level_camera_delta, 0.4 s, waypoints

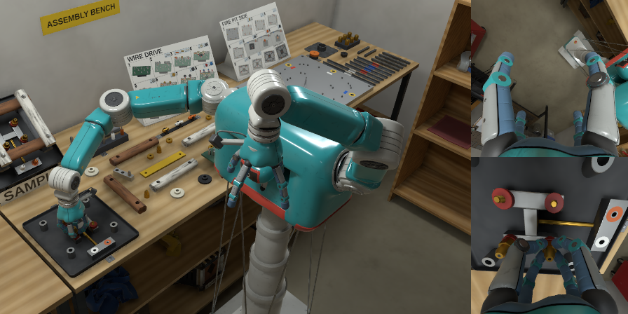R -435 1192 1103, 0 100 0, 11 0 -99, 14, tips 0 -13 122, 13 0 122, 0 14 123, -14 0 122. L 85 664 758, 0 100 0, -72 0 69, 126, tips 0 73 123, 73 0 123, 0 -73 123, -73 0 123. Base. Camera 1240, 4 62 79, 100 -6 0

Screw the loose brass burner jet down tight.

R500499500500511501506t500496500i504500500m500504500r496500500 L500500500 B500500500
